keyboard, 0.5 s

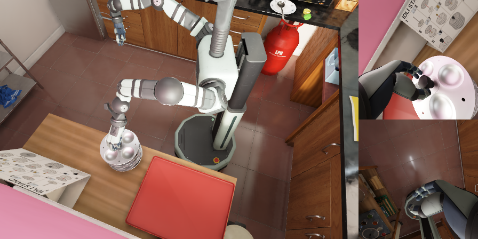R -362 878 1034, 3 55 -83, 8 83 55, 20, tips 12 24 104, 20 56 106, 5 56 105, -8 34 55. L -275 864 373, 1 100 1, 38 -1 92, 39, tips 12 -14 105, 20 -66 106, 5 -65 105, -8 -34 55. Base. Camera 1049, 0 87 49, 100 0 0

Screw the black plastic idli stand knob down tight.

R> w1 L> a1 r2 q55
